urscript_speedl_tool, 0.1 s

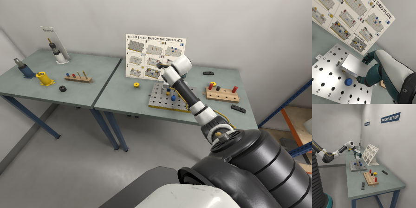R 117 544 611, 0 100 0, 19 0 98, 44, tips 15 16 125, 24 75 125, 6 75 125, -10 43 56, -22 42 51. Base. Head -35 50. Camera 679, 0 77 63, 100 0 0

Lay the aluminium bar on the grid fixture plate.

speedl(in_tool([-0.004, 0.016, 0.100, 0.02, 0.00, -0.09]), a=5)
rq_move(177)
set_thumb([0.000, 0.000, 0.000])
set_index([0.000, 0.000, 0.000])
set_middle([0.000, 0.000, 0.000])
set_ring([0.000, 0.000, 0.000])
set_little([0.000, 0.000, 0.000])
set_base([0.000, 0.000, 0.00])
set_head([0.00, 0.00])
